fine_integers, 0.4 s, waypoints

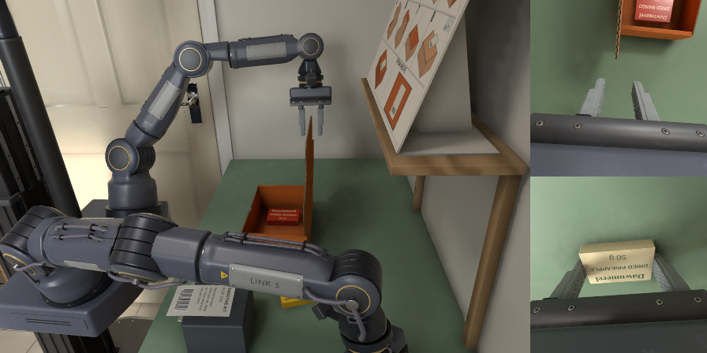R 722 -395 16, 20 -16 -97, 61 79 0, 84. L 585 268 201, 1 -22 -98, -100 0 -1, 36. Base. Camera 647 -762 603, -17 87 -46, 99 16 -7
72160,-39519,1628,9399,27365,-1268,8416,58541,26810,20067,21105,-21100,2504,3551,0,0,0

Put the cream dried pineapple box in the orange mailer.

72062,-39395,2483,9411,27358,-1151,8102,58559,26817,20042,21104,-21099,2502,3551,-11,-5,-3
